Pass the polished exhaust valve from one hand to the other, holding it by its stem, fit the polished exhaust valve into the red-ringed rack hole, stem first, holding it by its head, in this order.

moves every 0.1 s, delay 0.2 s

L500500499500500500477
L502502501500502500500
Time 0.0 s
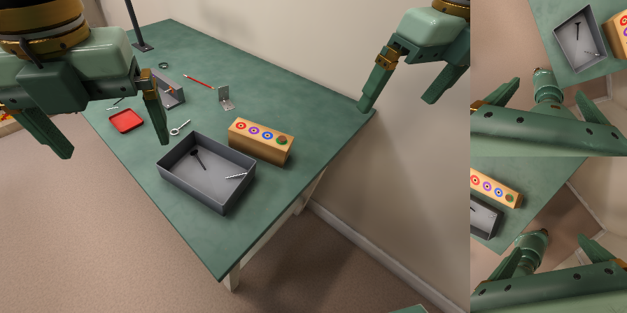C550 R565553321500600499598500518110e621506276 L461551299500600500598500519110e395500270

R500499499 L506506504500506500480
L512513509500513500500
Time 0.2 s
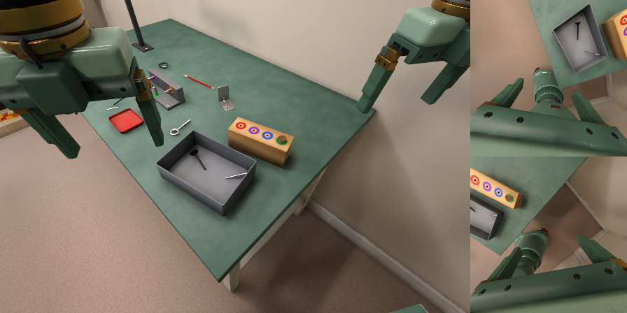C550 R565553321500600499598500518110e621506276 L461551299500600500598500518087e395500271

L518520514500520500489
L521525517500525500500
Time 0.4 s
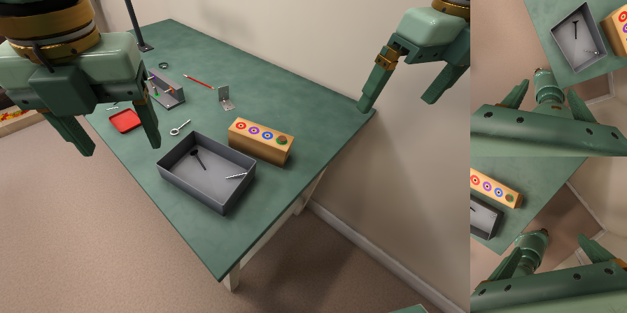C550 R565553321500600499598500518110e621506276 L463554301500600500600500509075e397502274

L523527518501527499488
L524528519501528499500
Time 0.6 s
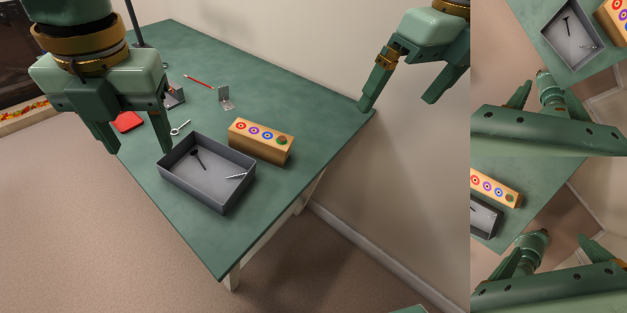C550 R565553321500600499598500518110e621506276 L468559305499600499600501490064e401507279

L524528519501528500489
L525528519501528500500e524536521
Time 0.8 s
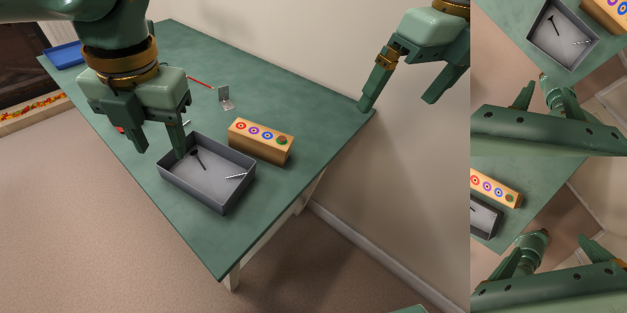C550 R565553321500600499598500518110e621506276 L473565309500600499595500470052e406514284

L525528519501528499488
L524528519501528499500
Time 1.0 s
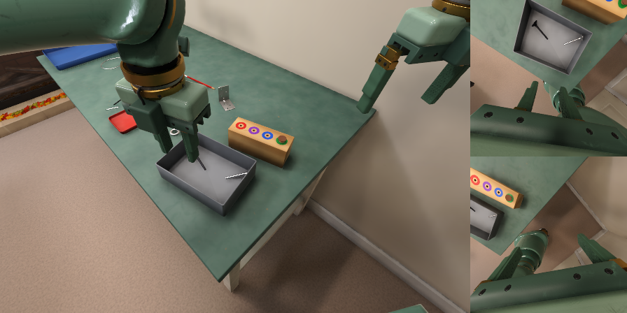C550 R565553321500600499598500518110e621506276 L479571313499600500587500450041e411522289

L524528519501528500494
L524528519501528500500
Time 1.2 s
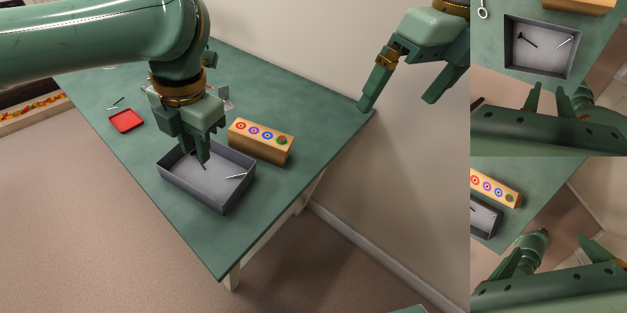C550 R565553321500600499598500518110e621506276 L484578317500600499574500433029e417529292

L524528519501527499500
L524527519501527499500
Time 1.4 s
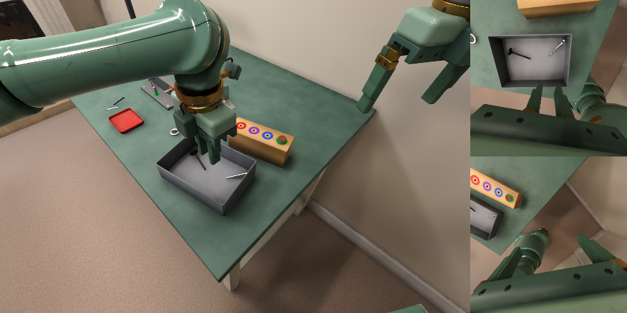C550 R565553321500600499598500518110e621506276 L489584321499600499559500419023e423536294

L523526518501526500500e531532502
L518521515502521500500
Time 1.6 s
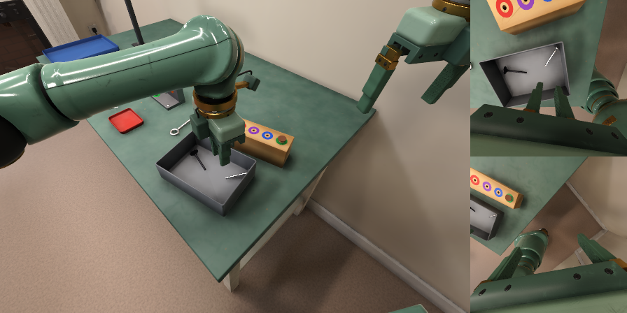C550 R565553321500600499598500518110e621506276 L494590325500600499541499409023e430543295

L512515510502515499500
L507508506501508499500
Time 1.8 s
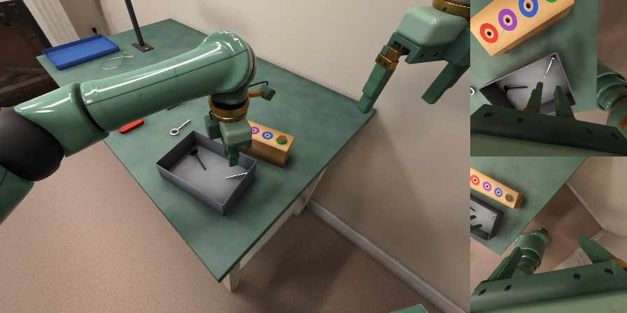C550 R565552320500600499598500518110e621506276 L499595328500600499525499403023e436549295

L502502502501503500500
L501499500
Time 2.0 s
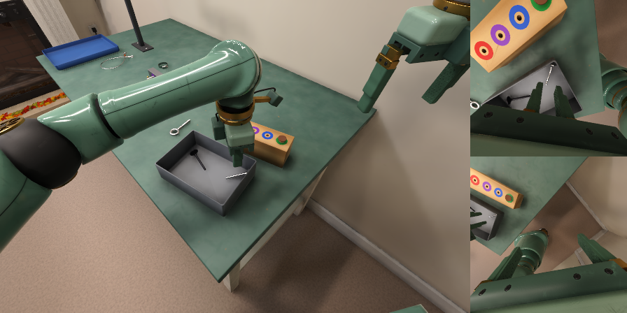C550 R565552321500600499598500518110e621506276 L500597330500600499519499402023e438551295

hold
hold
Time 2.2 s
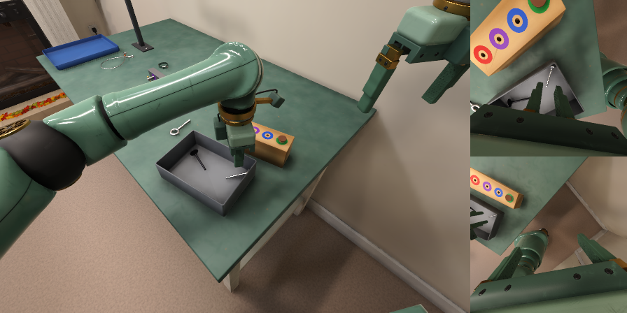C550 R565552321500600499598500518110e621506276 L501597330500600500518500402023e438551295

hold
hold
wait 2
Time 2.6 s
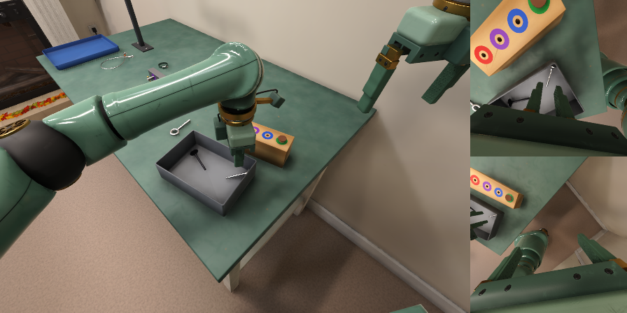C550 R565552321500600499598500518110e621506276 L501597330500600500518500402023e438551295

hold
L499504499
L498511498500499500500
L498522497500498500500
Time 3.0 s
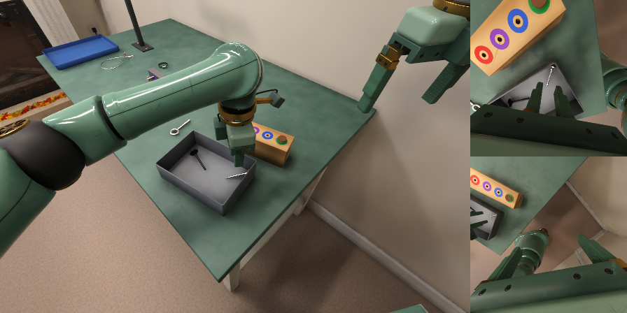C550 R565552321500600499598500518110e621506276 L500598330500600500518500402023e438551295

L499530497
L499529498500499500500
